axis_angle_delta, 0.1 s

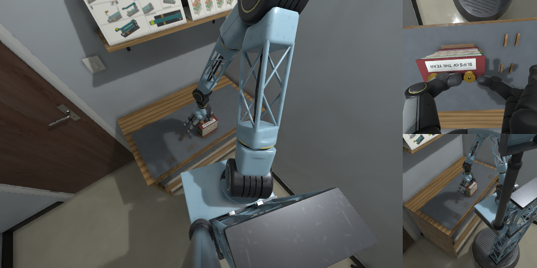R 535 20 946, 0 0 -100, -22 98 0, 30, tips 0 -28 158, 30 125 157, 0 25 160, -30 124 158. Base. Camera 4 184 1736, 48 -14 -86, -28 -96 0

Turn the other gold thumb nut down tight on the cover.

position: -0.1 0.1 -0.1; rotation: 0.02 0.02 1.00 26.7; gripper: 3.0; thumb: 0.0 0.0 0.0; index: 0.0 0.0 0.0; middle: 0.0 0.0 0.0; ring: 0.0 0.1 -0.1
base: 0.0 0.0 0.0
